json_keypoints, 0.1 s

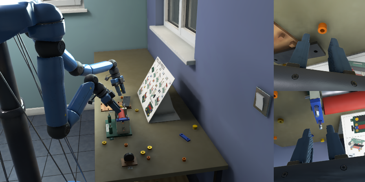R 399 -84 170, 54 -18 -82, 31 95 0, 28. L 610 342 47, 16 -31 -94, 90 44 1, 36. Base. Camera -76 -1279 868, 41 81 -42, 89 -46 -3
{"right": {"points": [334.2, -62.5, 268.2, 391.9, -106.6, 169.7, 406.8, -61.1, 169.6]}, "left": {"points": [591.8, 379.3, 159.6, 635.6, 354.7, 47.1, 585.2, 330.2, 46.8]}, "base": [0.0, 0.0, 0.000]}

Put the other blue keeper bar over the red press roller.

{"right": {"points": [363.5, -83.4, 279.8, 413.9, -145.1, 179.9, 439.0, -60.9, 179.2]}, "left": {"points": [592.1, 379.2, 159.7, 635.8, 354.5, 47.2, 585.4, 330.1, 46.9]}}
